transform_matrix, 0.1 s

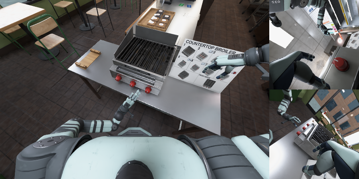R 399 -371 1047, 1 0 -100, 57 82 1, 34, tips 13 8 105, 13 72 106, 5 37 62, -8 34 55. L 398 -16 840, 86 -51 0, 16 27 -95, 81, tips 13 9 104, 20 -88 105, 5 -88 106, -8 -34 55. Base. Head 0 60. Camera 119 -2 1386, 50 0 -87, 0 -100 0
right matrix: -0.824 0.566 0.008 0.399 0.567 0.824 0.001 -0.371 -0.006 0.006 -1.000 1.047; gripper: 0.034; thumb: 0.013 0.008 0.105; index: 0.013 0.072 0.106; middle: 0.005 0.037 0.062; ring: -0.008 0.034 0.055
left matrix: -0.485 0.160 0.860 0.398 -0.818 0.265 -0.510 -0.016 -0.310 -0.951 0.002 0.840; gripper: 0.081; thumb: 0.013 0.009 0.104; index: 0.020 -0.088 0.105; middle: 0.005 -0.088 0.106; ring: -0.008 -0.034 0.055
base: 0.000 0.000 0.000
head: 0.002 1.051

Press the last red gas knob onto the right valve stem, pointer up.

right matrix: -0.824 0.567 0.009 0.399 0.567 0.824 0.001 -0.371 -0.007 0.005 -1.000 1.047; gripper: 0.050; thumb: 0.013 -0.004 0.105; index: 0.013 0.082 0.106
left matrix: -0.484 0.163 0.860 0.400 -0.819 0.262 -0.511 0.028 -0.309 -0.951 0.006 0.857; thumb: 0.013 0.010 0.103; index: 0.019 -0.089 0.104; middle: 0.005 -0.090 0.106; ring: -0.008 -0.034 0.056
